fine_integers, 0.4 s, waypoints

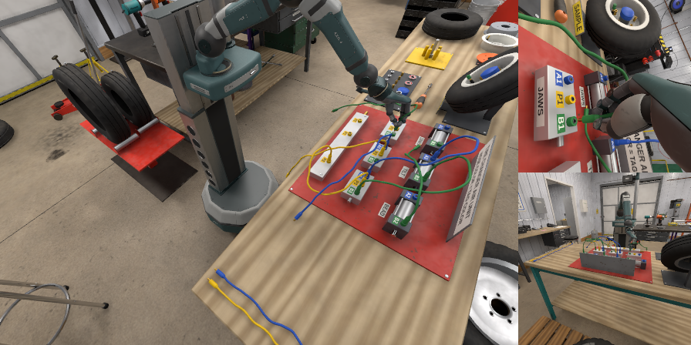R 731 266 956, 40 -17 -90, 68 71 17, 0, tips 15 41 124, 26 58 127, 7 47 123. Base. Camera 806 -578 1570, -45 44 -78, 77 63 -8
73104,26552,95619,10463,24813,-30,0,1459,4069,12350,2591,5802,12653,729,4710,12333,0,0,0

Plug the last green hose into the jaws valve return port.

73110,26738,94920,9702,24659,-287,0,1819,6460,11246,2094,4173,12011,543,3962,11922,0,0,0
